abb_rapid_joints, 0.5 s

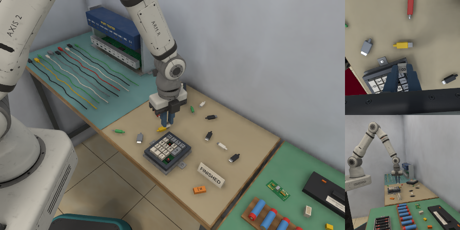R joints 56 35 121 1 24 -93, 310 -365 897, 0 1 -100, 60 -80 0, 15. Torso joints 566. Base. Camera -259 -408 1479, 72 3 -69, 9 -100 4
MoveAbsJ [55.7,34.7,121.4,0.8,24.1,-93.5], vmax, fine, tool0;
g_MoveTo 15.5;
Set_torso [566.3];
Set_base [0.0,0.0,0.0];

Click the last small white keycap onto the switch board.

MoveAbsJ [62.9,36.1,124.1,0.3,20.0,-115.4], vmax, fine, tool0;
g_MoveTo 12.0;
